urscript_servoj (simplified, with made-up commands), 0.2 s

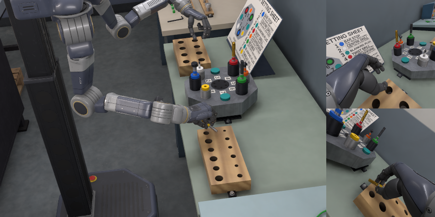R joints 77 -3 -47 92 54 -60 -71, 484 -246 862, 37 17 -91, 83 38 41, 5, tips 15 37 124, 24 56 126, 6 58 125, -10 42 56, -22 42 51. L joints 48 34 -25 70 66 -83 -39, 541 289 952, -1 -48 -88, -90 39 -21, 30, tips 15 -25 124, 24 -69 125, 6 -69 125, -10 -40 66, -22 -39 60. Torso joints 663. Base. Camera 302 -1462 1820, 2 81 -58, 99 -8 -9
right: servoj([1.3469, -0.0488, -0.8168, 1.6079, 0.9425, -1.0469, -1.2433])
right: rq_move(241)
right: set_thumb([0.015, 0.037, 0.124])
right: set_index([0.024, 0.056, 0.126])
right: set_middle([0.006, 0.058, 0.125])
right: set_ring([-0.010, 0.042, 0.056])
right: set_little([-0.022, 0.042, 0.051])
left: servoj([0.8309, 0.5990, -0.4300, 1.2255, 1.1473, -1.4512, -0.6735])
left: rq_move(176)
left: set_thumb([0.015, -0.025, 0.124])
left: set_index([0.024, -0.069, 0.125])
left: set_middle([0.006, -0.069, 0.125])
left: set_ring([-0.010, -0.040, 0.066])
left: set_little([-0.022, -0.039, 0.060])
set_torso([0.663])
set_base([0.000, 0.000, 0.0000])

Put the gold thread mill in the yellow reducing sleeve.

right: servoj([1.3404, -0.0371, -0.8151, 1.6441, 0.9387, -1.0718, -1.1749])
right: rq_move(255)
right: set_thumb([0.017, 0.046, 0.122])
right: set_index([0.023, 0.052, 0.125])
right: set_middle([0.006, 0.054, 0.123])
right: set_ring([-0.011, 0.042, 0.056])
left: set_thumb([0.015, -0.024, 0.124])
left: set_index([0.024, -0.070, 0.125])
left: set_middle([0.006, -0.070, 0.125])
left: set_little([-0.021, -0.039, 0.060])
set_base([0.000, 0.000, 0.0002])
